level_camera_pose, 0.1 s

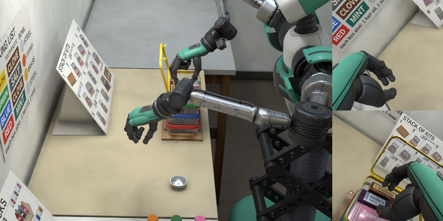R 73 872 1568, -15 98 -13, -99 -15 2, 36, tips 15 21 124, 24 72 126, 7 72 125, -10 40 66, -21 39 60. L -59 879 1232, -8 100 4, 93 9 -34, 10, tips 15 -34 125, 24 -59 126, 6 -59 125, -9 -40 66, -21 -39 60. Base. Camera 1075, 1 54 84, 100 -1 0
R518718642485598487401485502036t500500500i500500500m500500500r500500500l500500500 L485720558492600504593509466010t500500500i500500500m500500500r500500500l500500500 B500500500

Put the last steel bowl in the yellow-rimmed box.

R521714648488599488401488499036r500500499 L491727560494600504588507453012t500501500i500499500m500499500
